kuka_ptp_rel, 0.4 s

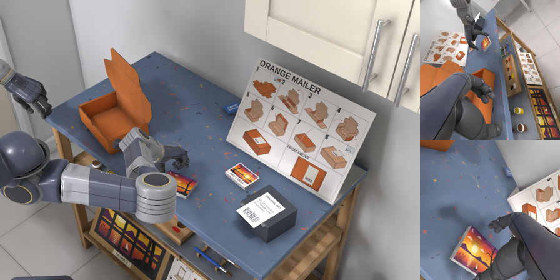R joints 54 87 -110 107 39 -58 54, 510 -235 823, 6 -27 -96, 97 24 0, 94, tips 15 -8 124, 23 101 126, 6 101 125, -10 40 66, -21 39 60. L joints 81 38 -59 128 79 -101 -47, 349 211 917, 24 0 -97, -30 95 -8, 40, tips 15 -20 124, 23 -74 125, 6 -75 125, -10 -40 66, -21 -39 60. Torso joints 507. Base. Camera -276 -1103 2039, 54 50 -68, 68 -74 0

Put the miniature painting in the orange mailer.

R: PTP_REL {A1 0.05, A2 -3.10, A3 -2.01, A4 -1.54, A5 -3.74, A6 1.02, A7 0.71}
R: GRIP(66.4)
R: SET_thumb({thumb_x 0.1, thumb_y 15.0, thumb_z 0.2})
R: SET_index({index_x 0.0, index_y -12.8, index_z 0.5})
R: SET_middle({middle_x 0.0, middle_y -16.8, middle_z 0.0})
L: GRIP(39.5)
